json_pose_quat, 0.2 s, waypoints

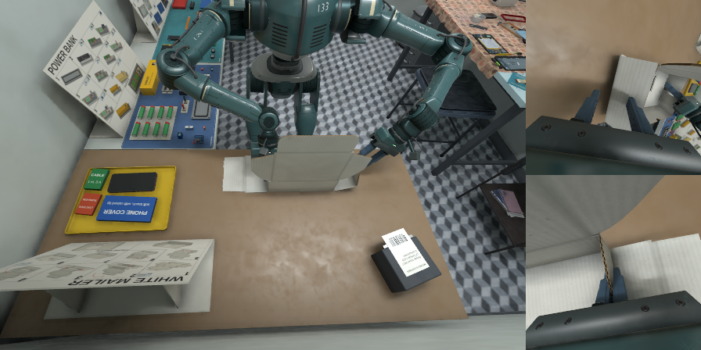R 505 -107 19, 48 0 -88, 1 -100 0, 2. L 475 222 76, 15 -54 -83, 1 -84 55, 49. Base. Camera 919 -165 726, -51 5 -86, 4 100 4
{"right": {"position": [0.505, -0.107, 0.019], "rotation": [0.001, -0.969, -0.004, -0.249], "gripper": 0.002}, "left": {"position": [0.475, 0.222, 0.076], "rotation": [0.284, 0.956, 0.024, 0.069], "gripper": 0.049}, "base": [0.000, 0.000, 0.000]}

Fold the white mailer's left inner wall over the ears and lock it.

{"right": {"position": [0.504, -0.107, 0.010], "rotation": [0.000, -0.967, -0.008, -0.254], "gripper": 0.000}, "left": {"position": [0.476, 0.203, 0.078], "rotation": [0.335, 0.938, 0.036, 0.085], "gripper": 0.060}}
